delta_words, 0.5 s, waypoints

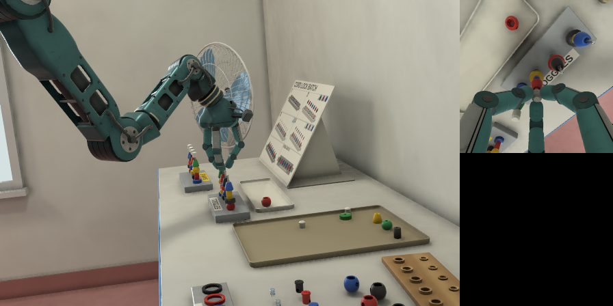R -41 270 1332, 0 100 0, -95 0 -32, 11, tips 0 -13 152, 12 7 152, -12 7 152. Base. Camera 1163, -2 18 98, 100 9 0

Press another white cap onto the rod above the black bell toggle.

R up 3 open 7t500496500i502501500m497502500 B500500500
